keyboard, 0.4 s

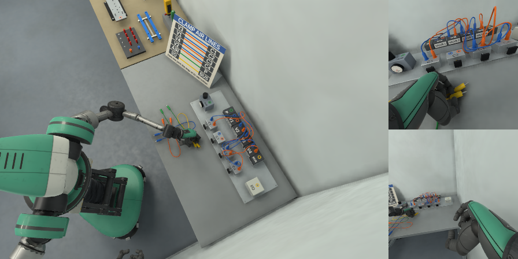R -239 1104 -80, 13 71 69, 98 -19 1, 13, tips 17 27 107, 17 67 108, 6 43 74, -10 41 66, -22 39 60. L 5 1425 466, 24 91 -34, -82 0 -57, 1, tips 18 -35 107, 19 -57 109, 6 -45 62, -10 -41 57, -22 -41 52. Base. Camera 1425, 0 93 37, 100 0 0

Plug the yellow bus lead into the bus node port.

L> a9 r35 w15 i2 e2 j1 x1 thumb 0 -1 -1 index 0 1 -1 ring 0 -2 -1 little 0 -1 -1
